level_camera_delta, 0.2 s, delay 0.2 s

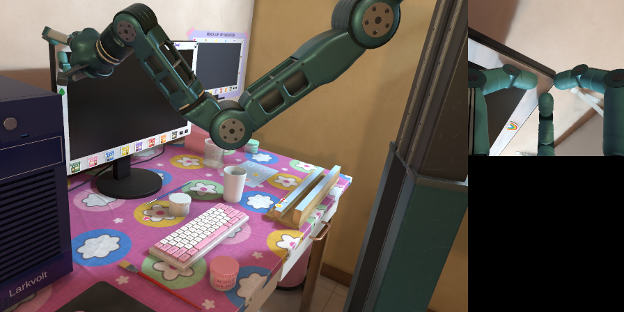R -379 99 821, -86 -2 51, 2 -100 -1, 22, tips 0 -20 136, 16 9 136, -17 10 138. Base. Camera 548, 4 36 93, 99 -11 0

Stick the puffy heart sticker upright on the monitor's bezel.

R534513486489505498518t500492500i508505500m492505498 B500500500
